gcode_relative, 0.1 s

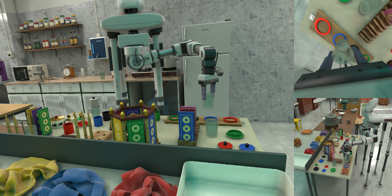R 551 391 150, 0 -1 -100, 58 -81 1, 58. Base. Camera 1581 83 416, -97 -2 -24, 0 100 -8

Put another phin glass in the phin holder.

G91 G1 X-0.5 Y1.5 Z-10.9 A0.0 B0.0 C0.0 S53.5
